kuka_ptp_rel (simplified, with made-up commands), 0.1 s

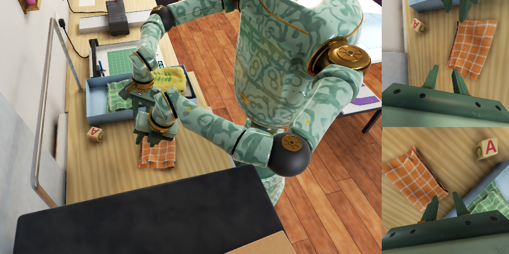R joints 78 19 -77 86 101 -108 54, 528 -56 84, 18 6 -98, 70 -71 8, 35. L joints 89 33 -88 94 98 -76 -29, 557 87 121, 31 -31 -90, -85 32 -41, 33. Torso joints 391. Base. Camera 649 605 795, -27 -58 -76, -91 41 1

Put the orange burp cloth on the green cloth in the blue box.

R: PTP_REL {A1 0.67, A2 -0.22, A3 -0.77, A4 -0.01, A5 1.11, A6 -0.52, A7 4.60}
R: GRIP(40.5)
L: PTP_REL {A1 0.33, A2 1.47, A3 0.14, A4 2.54, A5 -0.65, A6 0.03, A7 1.16}
L: GRIP(37.3)
